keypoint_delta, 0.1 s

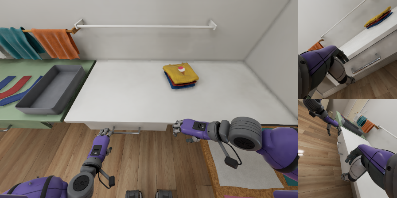R 145 472 163, -11 99 7, -86 -13 49, 40, tips 15 19 124, 21 74 125, 4 74 125, -12 75 122. L -191 555 171, 0 89 46, 0 46 -89, 59, tips 15 -10 125, 21 -84 126, 4 -84 125, -13 -85 121. Base. Head 0 52. Camera 1356, 0 78 62, 100 0 0

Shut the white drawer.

R500500500504500498496499502t500500500i500500500m500500500r500500500 L491485485500498501500504494t500500500i500500500m500500500r500500500 E500500
